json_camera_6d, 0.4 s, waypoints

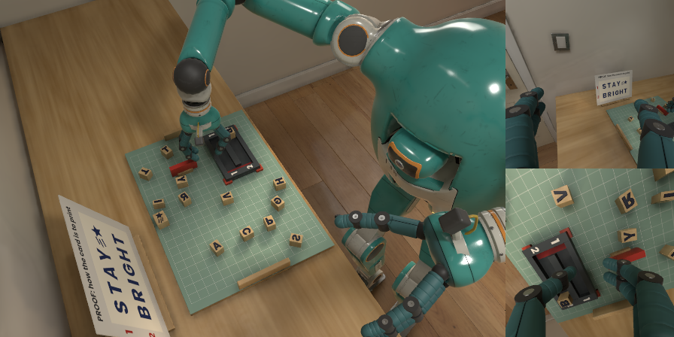R -111 -42 1099, 5 61 79, -99 12 -3, 38, tips 0 -28 146, 12 27 146, -12 28 147. L 131 127 557, -91 32 25, -10 -78 62, 126, tips 0 75 145, 12 -74 147, -12 -74 147. Base. Camera 904, -5 -62 -78
{"right": {"position": [-0.111, -0.042, 1.099], "rotation": [0.114, 0.784, -0.611, -0.992, 0.120, -0.031], "gripper": 0.038, "thumb": [0.000, -0.028, 0.146], "index": [0.012, 0.027, 0.146], "middle": [-0.012, 0.028, 0.147]}, "left": {"position": [0.131, 0.127, 0.557], "rotation": [-0.392, -0.541, -0.744, -0.104, -0.777, 0.620], "gripper": 0.126, "thumb": [0.000, 0.075, 0.145], "index": [0.012, -0.074, 0.147], "middle": [-0.012, -0.074, 0.147]}, "base": [0.000, 0.000, 0.000]}

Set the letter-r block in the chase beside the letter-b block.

{"right": {"position": [-0.157, 0.034, 1.048], "rotation": [-0.470, 0.707, -0.528, -0.881, -0.342, 0.327], "gripper": 0.039, "thumb": [0.000, -0.029, 0.145], "index": [0.012, 0.027, 0.146], "middle": [-0.012, 0.028, 0.147]}, "left": {"position": [0.132, 0.127, 0.557], "rotation": [-0.391, -0.541, -0.744, -0.103, -0.778, 0.620], "gripper": 0.126, "thumb": [0.000, 0.075, 0.145], "index": [0.012, -0.074, 0.147], "middle": [-0.012, -0.074, 0.147]}, "base": [0.000, 0.000, 0.000]}
